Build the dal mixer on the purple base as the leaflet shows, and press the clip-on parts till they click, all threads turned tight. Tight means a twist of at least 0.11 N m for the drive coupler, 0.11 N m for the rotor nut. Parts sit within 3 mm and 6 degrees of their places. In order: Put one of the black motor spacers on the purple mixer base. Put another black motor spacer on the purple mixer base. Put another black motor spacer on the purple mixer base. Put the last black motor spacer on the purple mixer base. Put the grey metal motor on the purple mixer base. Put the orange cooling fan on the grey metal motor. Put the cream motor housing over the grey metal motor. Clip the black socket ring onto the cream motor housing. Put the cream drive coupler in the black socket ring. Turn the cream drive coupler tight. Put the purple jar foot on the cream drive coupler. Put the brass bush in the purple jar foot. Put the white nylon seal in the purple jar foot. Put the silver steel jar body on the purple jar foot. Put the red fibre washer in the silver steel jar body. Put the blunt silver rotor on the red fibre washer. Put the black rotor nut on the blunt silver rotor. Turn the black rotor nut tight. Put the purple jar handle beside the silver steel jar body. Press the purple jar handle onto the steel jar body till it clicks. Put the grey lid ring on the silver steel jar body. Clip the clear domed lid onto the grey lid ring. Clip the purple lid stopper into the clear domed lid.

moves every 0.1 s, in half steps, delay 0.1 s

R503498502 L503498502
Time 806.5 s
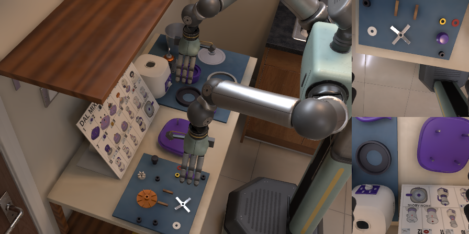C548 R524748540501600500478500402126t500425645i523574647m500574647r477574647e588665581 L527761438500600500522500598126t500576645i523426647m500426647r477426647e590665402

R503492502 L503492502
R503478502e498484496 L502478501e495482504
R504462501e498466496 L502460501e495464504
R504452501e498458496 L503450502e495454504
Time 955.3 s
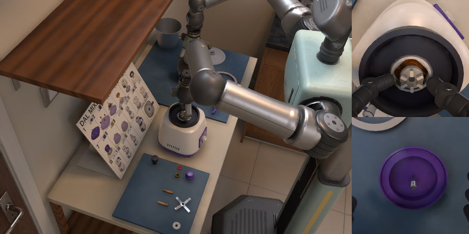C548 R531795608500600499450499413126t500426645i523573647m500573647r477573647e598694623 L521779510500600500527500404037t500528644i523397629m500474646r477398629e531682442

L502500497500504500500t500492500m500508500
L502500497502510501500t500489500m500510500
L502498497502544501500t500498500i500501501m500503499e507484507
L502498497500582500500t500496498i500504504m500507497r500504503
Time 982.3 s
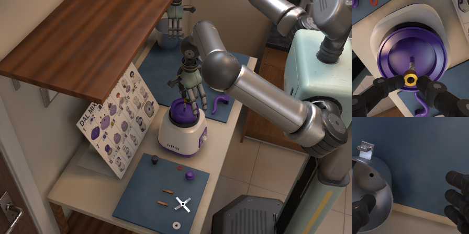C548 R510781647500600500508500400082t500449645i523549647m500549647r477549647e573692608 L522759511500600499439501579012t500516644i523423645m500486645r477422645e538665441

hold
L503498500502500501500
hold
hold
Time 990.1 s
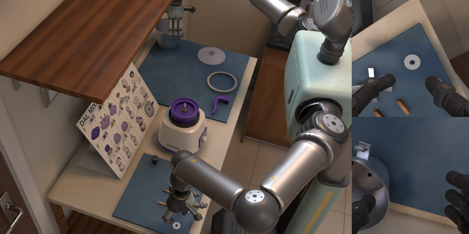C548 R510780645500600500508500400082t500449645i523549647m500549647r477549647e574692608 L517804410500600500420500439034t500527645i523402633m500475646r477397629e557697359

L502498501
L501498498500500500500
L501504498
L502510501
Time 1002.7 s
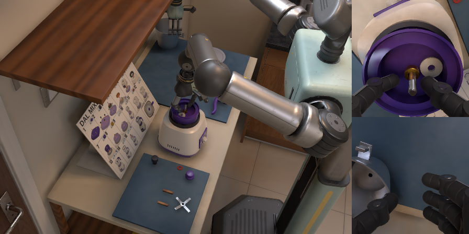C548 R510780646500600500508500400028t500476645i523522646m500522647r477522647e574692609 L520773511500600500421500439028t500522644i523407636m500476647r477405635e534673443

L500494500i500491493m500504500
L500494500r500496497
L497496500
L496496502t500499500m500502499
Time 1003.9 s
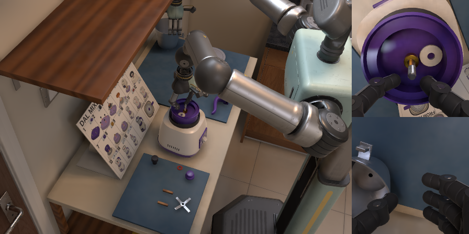C548 R510780646500600500508500400028t500476645i523522646m500522647r477522647e574692609 L518772514500600500421500439022t500520644i523398629m500481647r477397629e535673445

L497490500
L500486500
L501484498
L502480497
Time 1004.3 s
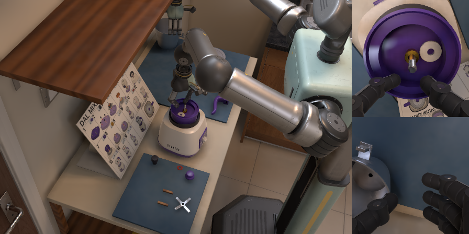C548 R510780646500600500508500400028t500476645i523522646m500522647r477522647e574692609 L517769515500600500421500439022t500520644i523398629m500481647r477397629e535672446

L502476497
L502472497
L502468497
L502474497
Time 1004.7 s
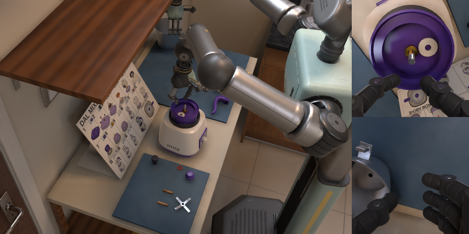C548 R510780646500600500508500400028t500476645i523522646m500522647r477522647e574692609 L517764514500600501421500439022t500520644i523398629m500481647r477397629e536669445

L501484498
L501492498
hold
hold
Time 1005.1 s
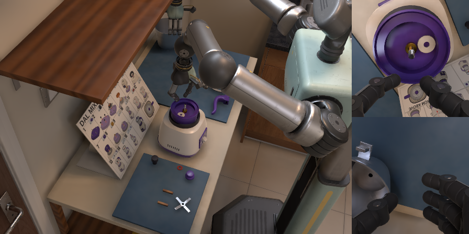C548 R510780646500600500508500400028t500476645i523522646m500522647r477522647e574692609 L517762515500600500421500439022t500520644i523398629m500481647r477397629e537668445

hold
L505498493500510500500m500501499
L504498491500524500500t500497499i500502501m500507498r500501501
L503498485500544500500t500500501i500500499m500501500r500500499
L502500480500560500500t500499500i500499499m500501500e508482496
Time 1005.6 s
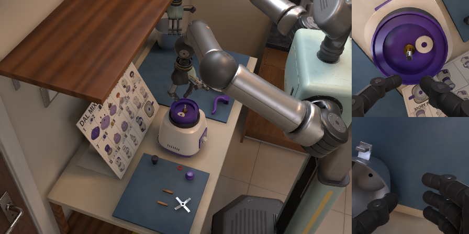C548 R510780646500600500508500400028t500476645i523522646m500522647r477522647e574692609 L517762514500600500414500449018t500520644i523399630m500484646r477398630e537667444

L503498478500572500500t500496499i500501502m500505498r500501501e512476494
L505498476500574500500t500499500i500499500m500499500r500498498
L505498476500576500500m500498501
L505500476500578500500i500499499r500496497
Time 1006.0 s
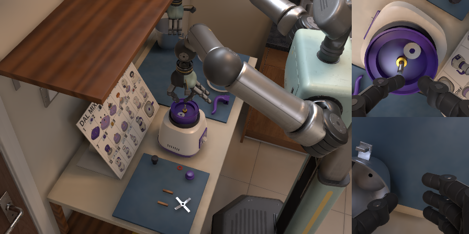C548 R510780646500600500508500400028t500476645i523522646m500522647r477522647e574692609 L517762509500600500400500500015t500518644i523398630m500485645r477400632e539663442

L503502475500576500500
L503506478500572500500
L503520485500548500500i500498498r500499499
L503534492500522500500t500501500e495510511
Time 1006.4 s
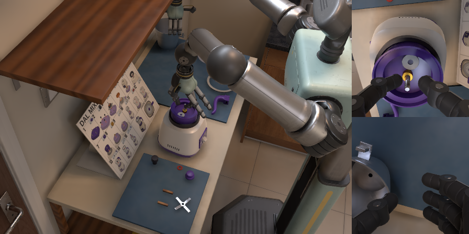C548 R510780646500600500508500400028t500476645i523522646m500522647r477522647e574692609 L518764505500600500416501554018t500519645i523399631m500483646r477397629e541659439

L503532495
L502518497
L501506498
hold
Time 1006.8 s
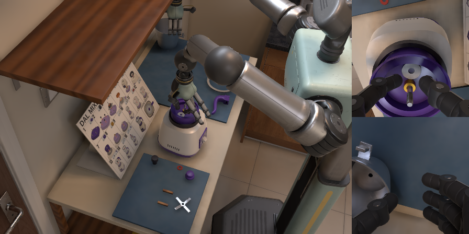C548 R510781646500600500508500400028t500476645i523522646m500522647r477522647e574692609 L518769505501600499417501556018t500519645i523399631m500483647r477397629e540661440

L504498498
hold
hold
hold
L502502497
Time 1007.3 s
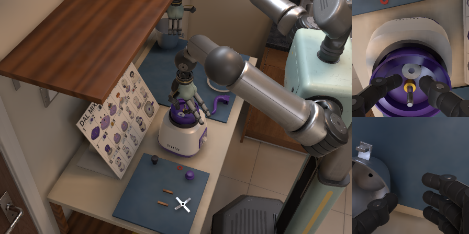C548 R510780646500600500508500400028t500476645i523522646m500522647r477522647e574692609 L518769505501600500417501556019t500519645i523399631m500483647r477397629e540661440

L502506497
L502510497
L502510497
L502510497
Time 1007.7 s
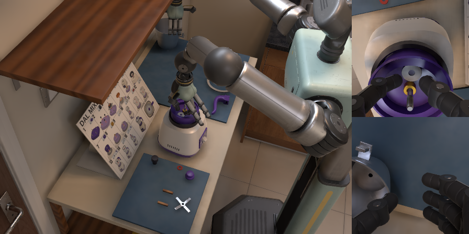C548 R510780646500600500508500400028t500476645i523522646m500522647r477522647e574692609 L518771505501600499417501556019t500519645i523399631m500483647r477397629e539662441

L501510498
L501510498
L502510497
L502510497
